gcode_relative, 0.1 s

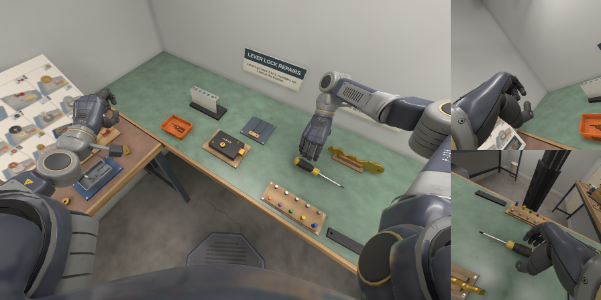R 454 -317 87, -15 -23 -96, -85 53 0, 50, tips 15 14 124, 21 79 126, 4 79 125, -12 80 122, -28 82 109. L 478 363 250, 76 4 -64, -64 -3 -77, 6, tips 18 -32 107, 18 -62 108, 7 -43 74, -10 -40 66, -21 -39 60. Base. Head 3 58. Camera 102 4 636, 53 3 -85, 5 -100 0

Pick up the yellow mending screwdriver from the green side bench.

T1 G91 G1 X-4.6 Y2.0 Z-4.2
T2 G91 G1 X0.0 Y0.0 Z0.0 A0.0 B0.0 C0.0 S6.2
